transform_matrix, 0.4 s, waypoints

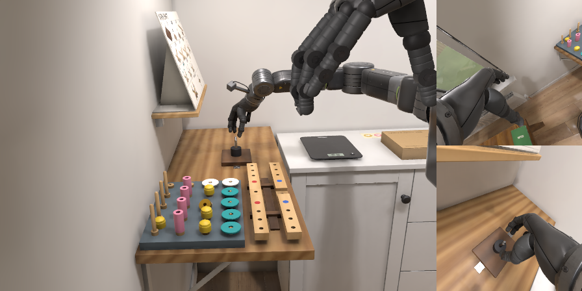R 537 -595 111, 20 11 -97, 42 -91 -1, 48, tips 15 15 124, 24 78 125, 6 78 126, -10 40 63, -22 39 57. L 365 329 443, 0 0 -100, -100 0 0, 96, tips 15 12 123, 21 -106 124, 4 -106 125, -13 -107 122, -28 -104 102. Base. Camera 472 685 526, 10 -93 -34, -100 -8 -5
right matrix: 0.885 0.419 0.203 0.537 0.405 -0.908 0.109 -0.595 0.230 -0.015 -0.973 0.111; gripper: 0.048; thumb: 0.015 0.015 0.124; index: 0.024 0.078 0.125; middle: 0.006 0.078 0.126; ring: -0.010 0.040 0.063; little: -0.022 0.039 0.057
left matrix: 0.002 -1.000 0.000 0.365 -1.000 -0.002 0.002 0.329 -0.002 0.000 -1.000 0.443; gripper: 0.096; thumb: 0.015 0.012 0.123; index: 0.021 -0.106 0.124; middle: 0.004 -0.106 0.125; ring: -0.013 -0.107 0.122; little: -0.028 -0.104 0.102
base: 0.000 0.000 0.000

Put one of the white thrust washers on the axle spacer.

right matrix: 0.882 0.426 0.201 0.537 0.413 -0.905 0.103 -0.595 0.226 -0.008 -0.974 0.111; gripper: 0.051; thumb: 0.015 0.009 0.125; index: 0.022 0.086 0.127; middle: 0.005 0.067 0.121; ring: -0.010 0.040 0.066; little: -0.021 0.039 0.060
left matrix: 0.001 -1.000 -0.001 0.365 -1.000 -0.001 -0.001 0.328 0.001 0.001 -1.000 0.443
